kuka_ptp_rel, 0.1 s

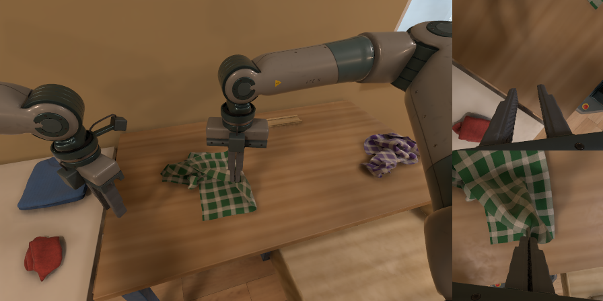R joints 106 36 -99 123 -79 84 103, 487 -135 971, 0 0 -100, -31 -95 0, 2. L joints 118 37 -117 126 -77 70 37, 478 166 953, 0 0 -100, -69 -72 0, 32. Torso joints 651. Base. Head -14 41. Camera 137 -21 1384, 73 -19 -66, -25 -97 0

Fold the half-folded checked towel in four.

R: PTP_REL {A1 -0.09, A2 1.08, A3 0.24, A4 -0.25, A5 0.13, A6 0.48, A7 -3.75}
R: GRIP(0.0)
L: PTP_REL {A1 -0.39, A2 -1.55, A3 0.40, A4 -0.42, A5 0.02, A6 -0.31, A7 1.14}
